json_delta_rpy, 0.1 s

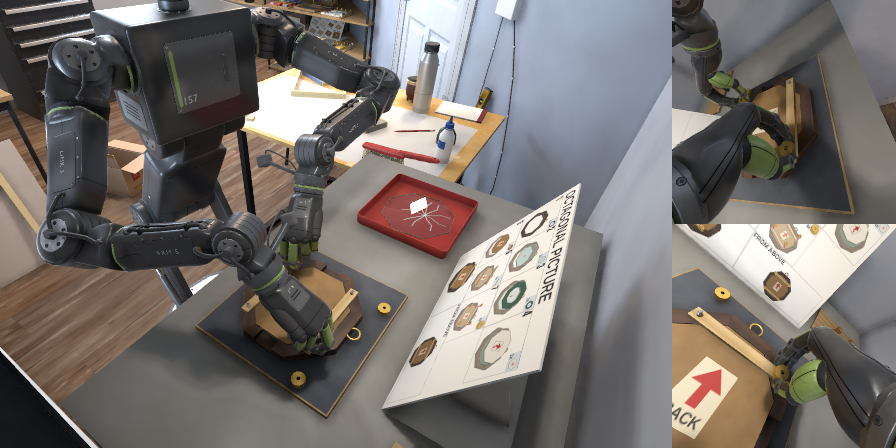R 596 -181 51, 0 1 -100, 97 25 0, 16, tips 14 31 124, 24 61 125, 6 63 125, -9 41 57, -21 41 52. L 434 -59 52, 0 1 -100, -50 87 1, 16, tips 16 -32 124, 24 -62 125, 6 -63 126, -10 -41 57, -22 -41 51. Base. Camera 879 -452 632, -50 59 -64, 74 67 4

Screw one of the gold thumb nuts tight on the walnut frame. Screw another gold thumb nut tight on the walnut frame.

{"right": {"position": {"x": 0.7, "y": 0.9, "z": 0.8}, "rotation": {"roll": 0.2, "pitch": -0.3, "yaw": -7.2}, "grip": 0.01}, "left": {"position": {"x": 0.7, "y": -0.3, "z": -0.1}, "rotation": {"roll": -0.2, "pitch": 0.2, "yaw": -8.0}, "grip": 0.01}}
